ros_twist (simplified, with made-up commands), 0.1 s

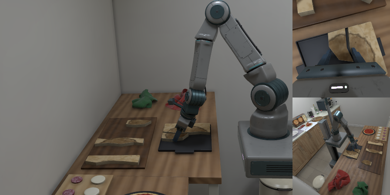R 436 -96 30, 38 -30 -88, -24 -95 22, 67. Base. Camera 300 1421 707, 17 -94 -31, -99 -15 -7

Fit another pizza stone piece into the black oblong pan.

twist: {linear: {x: 0.000, y: -0.031, z: -0.001}, angular: {x: 0.00, y: 0.00, z: 0.00}}
gripper: {position: 0.067}
cmd_vel: {linear: {x: 0.000, y: 0.000}, angular: {z: 0.00}}
